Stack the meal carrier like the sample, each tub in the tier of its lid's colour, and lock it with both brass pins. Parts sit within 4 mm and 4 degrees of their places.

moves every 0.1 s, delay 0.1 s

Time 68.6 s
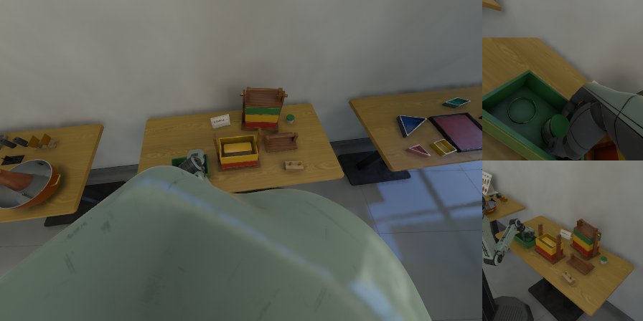C563 R440704347501600501483499599033t521521649i520590650m508554576r486552567e501663251 E543563

R500492500t500496500i500504500m500500501r500500501
R500485500t500495500i500506500m500499506r500498505
R500482500t499497500m500499507r500499506
R500483500i499502500m500500507r500499506
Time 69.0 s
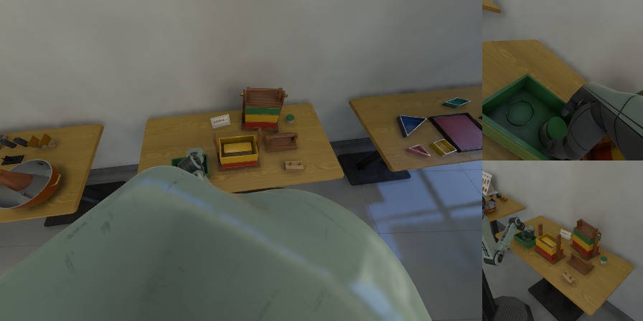C563 R440699347501600501483499599038t520517649i520595650m508553579r486551570e501663252 E543563

R500490500t499501500m500500507r500499506
Rm500499506r500499505
Rm500499505r500498505
hold
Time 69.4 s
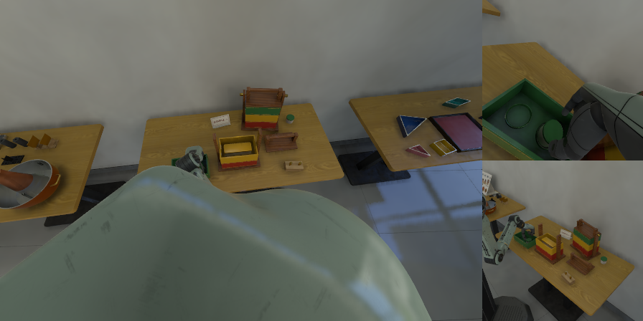C563 R440696347501600501483499599038t519517649i519596650m508553588r486550577e500663253 E543563

hold
hold
R500499500e499503502
Re498506502
Re498509503
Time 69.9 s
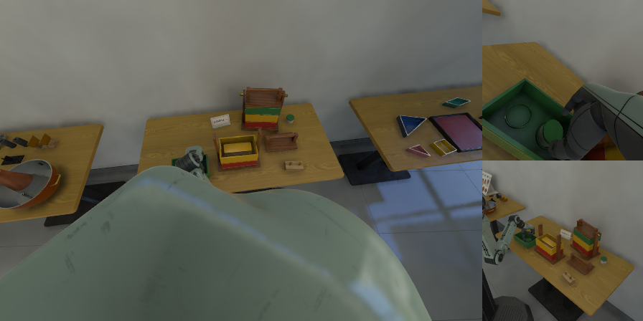C563 R440695347501600501483499599038t519517649i519596650m508552589r486548580e500663253 E543562

Re497511504
Re496512505
Re496514505
R500499500e495516506
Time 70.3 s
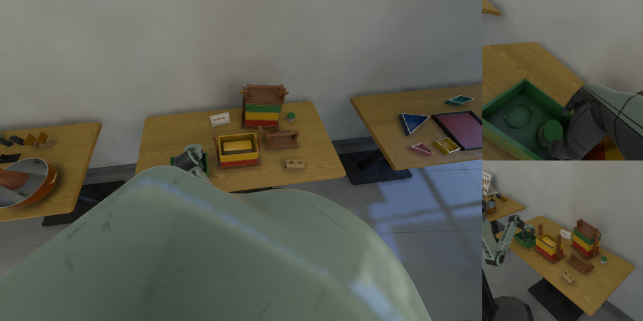C563 R440691347501600501483499599038t519517649i519596650m508552589r486548580e499663254 E543563

Re495517507
Re494518508
Re493518509
Re493518509
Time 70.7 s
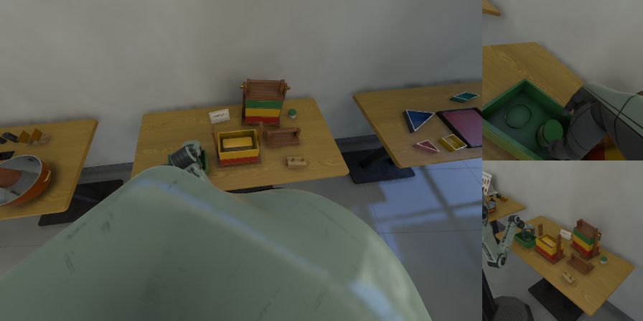C563 R440683347501600501483499599038t519517649i519596650m508552589r486548580e497663257 E543563

Re493518509
Re492518510
Re491518511
Re491518511
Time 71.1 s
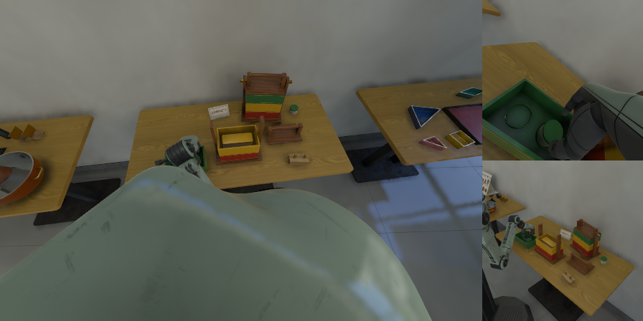C563 R440673347501600501483499599038t519517649i519596650m508552589r486548580e494661261 E543563

Re491517511
Re491515511
Re492513510
Re493512509
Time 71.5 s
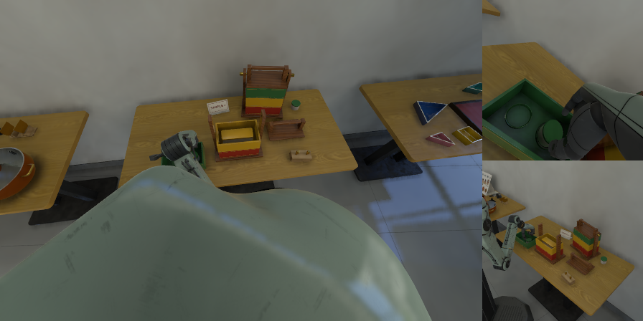C563 R440663347501600501483499599038t519517649i519596650m508552589r486548580e491660265 E543563

R500501500e494510508
Re495508507
Re496506505
hold
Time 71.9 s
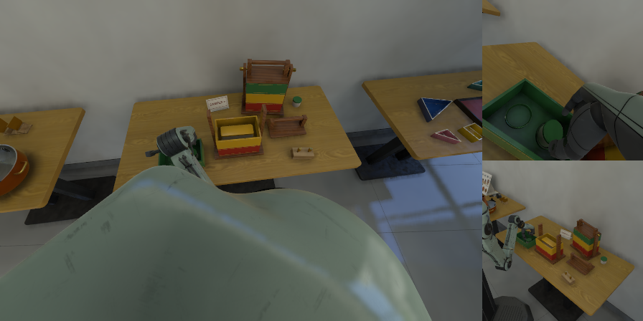C563 R440657347501600501483499599038t519517649i519596650m508552589r486548580e488658268 E543563

Re498503503
hold
hold
hold
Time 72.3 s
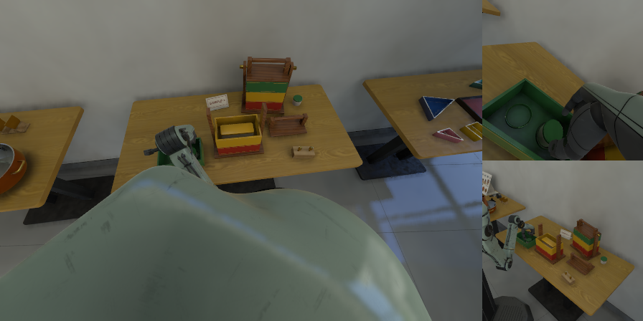C563 R440655347501600501483499599038t519517649i519596650m508552589r486548580e487658269 E543563

hold
R500500500
R500495500e500494500
R500487500e500486500
R500479500e499480501
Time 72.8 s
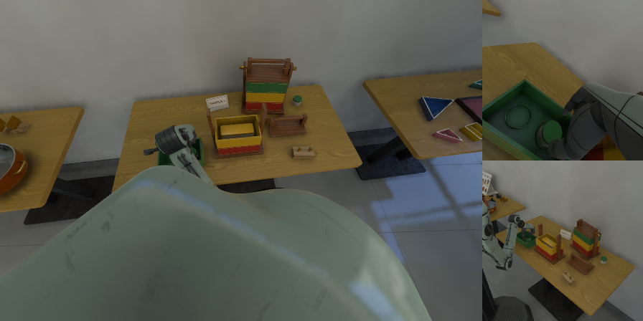C563 R440655347501600501483499599038t519517649i519596650m508552589r486548580e487659269 E543563

R501475500e498478503
R501477500e498479502
R500481500e499480501
R500482499e500480500
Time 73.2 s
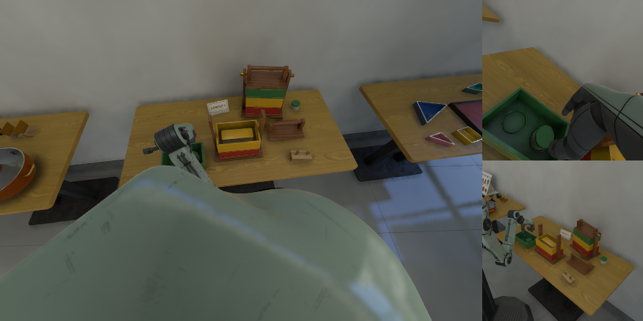C563 R440654347501600501483499599038t519517649i519596650m508552589r486548580e487659270 E543563

R500485499e502481498
R500492500e503486497
hold
R500500500
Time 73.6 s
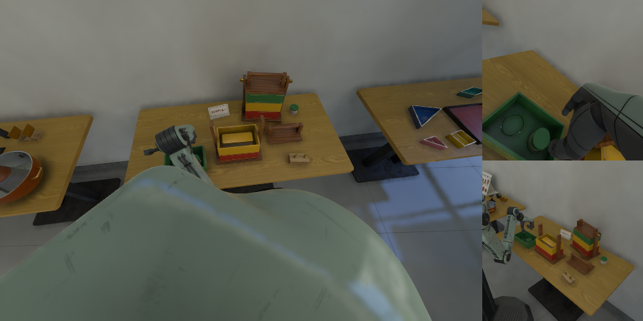C563 R440656347501600501483499599038t519517649i519596650m508552589r486548580e487658269 E543562

R500499500500500500500
R500499500
hold
R503495506500501500500
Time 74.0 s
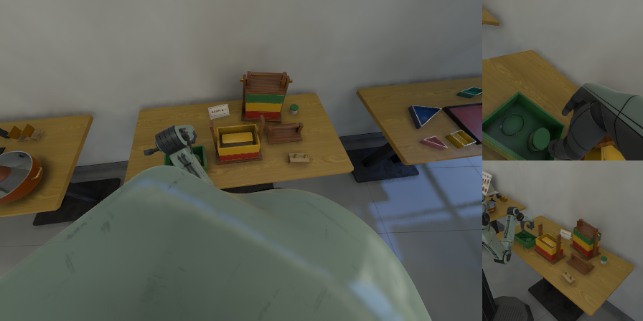C563 R440656347501600501483499599038t519517649i519596650m508552589r486548580e487658269 E543563

R508488516500503501500
R513481526501505502500
R517475534501506503500
R519471539501507503500
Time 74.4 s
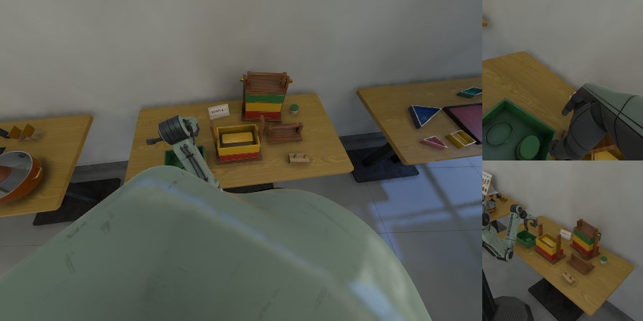C563 R443651354500600501487499599038t519517649i519596650m508552589r486548580e486656275 E543563

R520470540501508503500
R522471539502508504500
R525473539502508504500
R530478538502509504500
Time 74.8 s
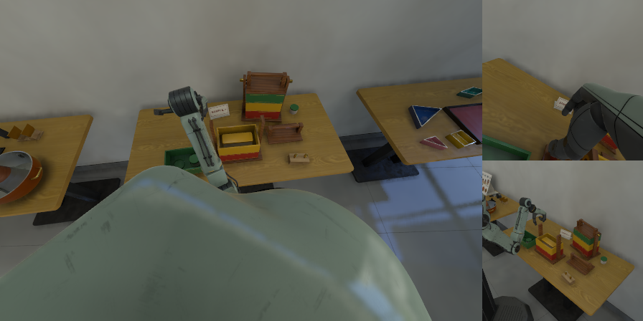C563 R453637373494600503500497600038t519517649i519596650m508552589r486548580e484648291 E543563

R536483535502509504500
R542490530502509504500
R547497524502509504500
R550504518502509503500
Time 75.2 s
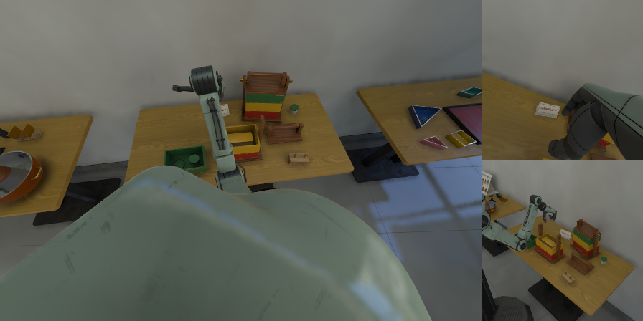C563 R470630388488599506514495599038t519517649i519596650m508552589r486548580e490643302 E543563

R551509513502509503500
R551513510502508503500
R551516508502508503500
R551517507502508503500
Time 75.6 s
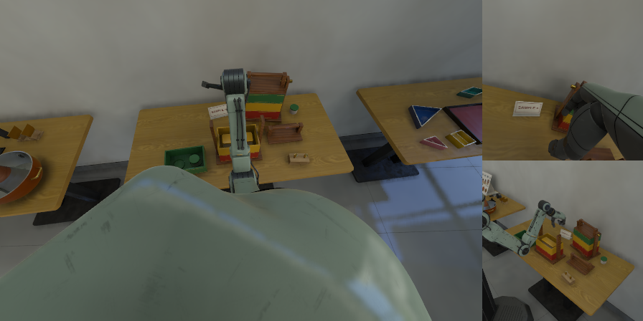C563 R492635394484598510527494596038t519517649i519596650m508552589r486548580e502645302 E543563

R551516507502508503500
R551517507502508503500
R551517507502508503500
R551516506501507503500
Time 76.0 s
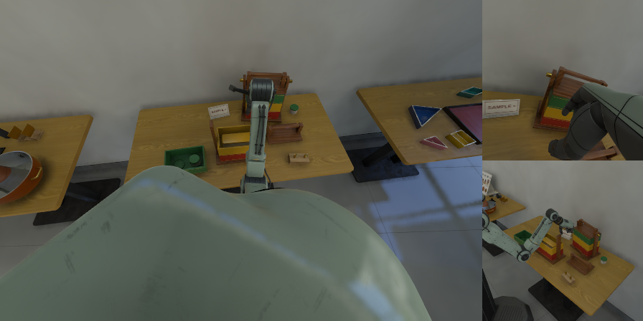C563 R512641397481597514537494593038t519517649i519596650m508552589r486548580e512648297 E543563

R551516506501507503500
R551516507502508503500
R550517507502508503500
R550517508502508503500
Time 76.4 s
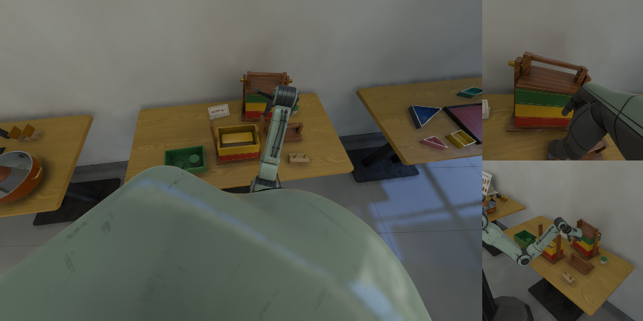C563 R537650401477595519549495587038t519517649i519596650m508552589r486548580e521649295 E543563

R550517510501509503500
R548518515501509503500
R546519520502508503500
R542520525502508503500
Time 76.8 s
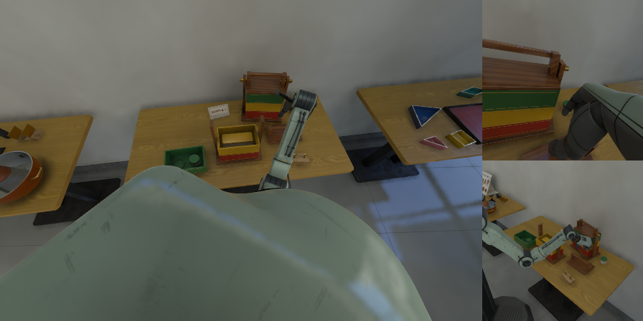C563 R559658407474594523559497580038t519517649i519596650m508552589r486548580e529647295 E543563

R538520530502509503500
R532519533502509502500
R525518534502508502500
R519516533502507502500
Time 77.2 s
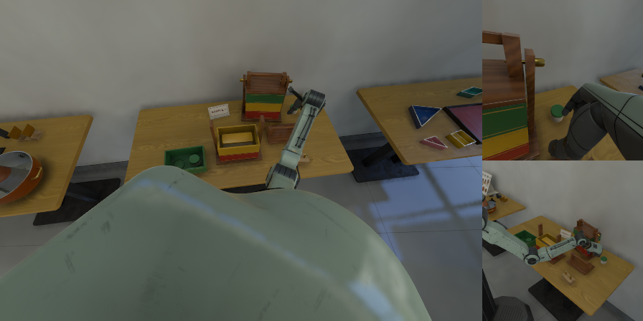C563 R574665418472592528568499573038t519517649i519596650m508552589r486548580e537639303 E543563

R515513530502506501500
R512511527501505501500
R510510526501505501500
R508509523501504500500
